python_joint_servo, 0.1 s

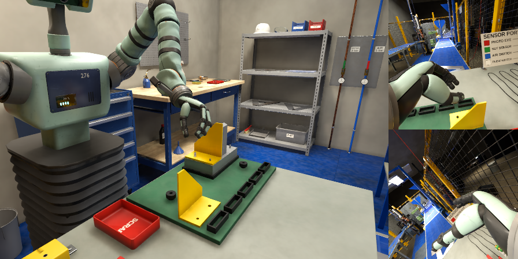R joints 30 114 30 143 -141 85 -36, 386 -235 523, 82 57 -7, 57 -82 -2, 81, tips 13 -10 103, 18 89 104, 3 90 105. L joints 139 32 -143 109 17 -37 -149, 566 5 214, 27 -61 -74, -96 -22 -17, 18, tips 12 -24 105, 17 -54 106, 3 -54 105. Torso joints 258. Base. Camera 880 -461 401, -53 80 -30, 83 55 0
right.servo_j([0.525, 1.983, 0.515, 2.497, -2.459, 1.481, -0.628])
right.gripper.move(0.081)
right.move_thumb(0.013, -0.010, 0.103)
right.move_index(0.018, 0.089, 0.104)
right.move_middle(0.003, 0.090, 0.105)
left.servo_j([2.420, 0.561, -2.491, 1.906, 0.294, -0.645, -2.600])
left.gripper.move(0.018)
left.move_thumb(0.012, -0.024, 0.105)
left.move_index(0.017, -0.054, 0.106)
left.move_middle(0.003, -0.054, 0.105)
torso.move(0.258)
base.move(0.000, 0.000, 0.000)

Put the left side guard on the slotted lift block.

right.servo_j([0.525, 1.984, 0.515, 2.497, -2.459, 1.480, -0.627])
left.servo_j([2.313, 0.544, -2.477, 1.902, 0.266, -0.752, -2.561])
left.gripper.move(0.019)
left.move_index(0.018, -0.055, 0.106)
left.move_middle(0.003, -0.055, 0.105)
